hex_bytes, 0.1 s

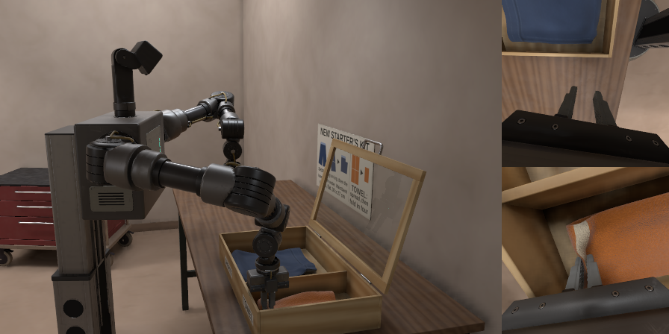R 45 677 1176, 1 100 0, 97 -1 23, 8. L -73 514 1697, 0 100 0, -100 0 -3, 31. Base. Camera 717, 0 22 98, 100 1 0

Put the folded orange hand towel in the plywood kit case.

8007FF7E07747FF800F63800800800800800800B7D800800800
